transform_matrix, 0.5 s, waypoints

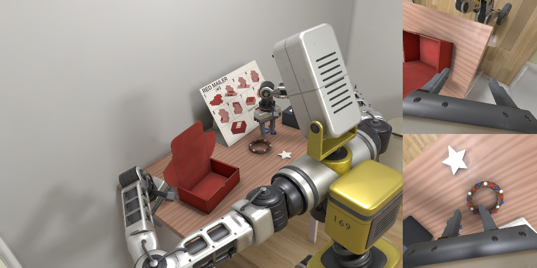R 512 -242 71, 0 0 -100, 15 99 0, 40. L 361 361 120, 11 -39 -92, -26 88 -40, 89. Base. Camera -343 607 843, 73 -43 -53, -57 -81 -12
right matrix: -0.989 0.146 -0.001 0.512 0.146 0.989 -0.005 -0.242 0.000 -0.005 -1.000 0.071; gripper: 0.040
left matrix: -0.958 -0.265 0.113 0.361 -0.288 0.876 -0.386 0.361 0.003 -0.402 -0.915 0.120; gripper: 0.089
base: 0.000 0.000 0.000

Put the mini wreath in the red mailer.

right matrix: -0.989 0.145 -0.003 0.513 0.145 0.989 0.002 -0.244 0.003 0.002 -1.000 0.027; gripper: 0.041
left matrix: -0.958 -0.265 0.113 0.361 -0.288 0.876 -0.386 0.361 0.003 -0.402 -0.916 0.120
